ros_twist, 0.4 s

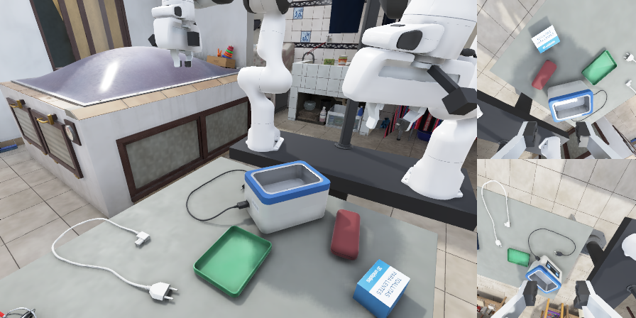R 520 -399 389, 11 8 -99, -96 -24 -13, 45. L 617 175 333, 4 -14 -99, 67 -73 13, 45. Camera 1096 179 475, -74 -49 -46, -55 84 -1

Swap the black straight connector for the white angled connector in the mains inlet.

right_twist: {linear: {x: 0.001, y: 0.003, z: 0.000}, angular: {x: 0.20, y: 0.14, z: -1.93}}
right_gripper: {position: 0.045}
left_twist: {linear: {x: 0.000, y: -0.001, z: -0.001}, angular: {x: -0.10, y: 0.26, z: 1.89}}
left_gripper: {position: 0.045}
